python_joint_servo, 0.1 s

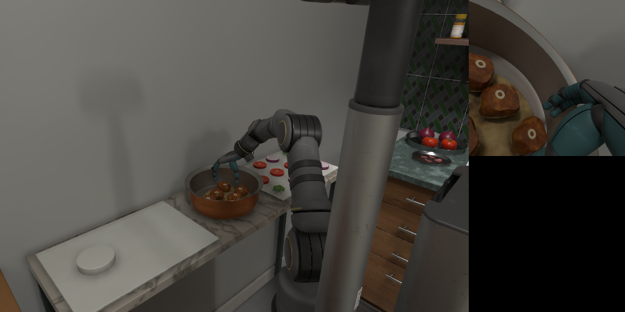R joints 43 38 10 77 35 52 -81, 541 -227 57, 1 0 -100, 90 44 1, 65, tips 12 0 105, 18 78 106, 3 78 106. Torso joints 452. Base. Camera -183 494 586, 63 -67 -40, -72 -70 2
arm.servo_j([0.749, 0.659, 0.169, 1.342, 0.612, 0.909, -1.416])
arm.gripper.move(0.065)
arm.move_thumb(0.012, 0.000, 0.105)
arm.move_index(0.018, 0.078, 0.106)
arm.move_middle(0.003, 0.078, 0.106)
torso.move(0.452)
base.move(0.000, 0.000, 0.000)

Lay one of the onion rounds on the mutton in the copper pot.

arm.servo_j([0.759, 0.456, 0.137, 1.531, 0.633, 0.841, -1.296])
arm.gripper.move(0.069)
arm.move_thumb(0.012, -0.002, 0.105)
arm.move_index(0.018, 0.080, 0.105)
arm.move_middle(0.003, 0.081, 0.105)
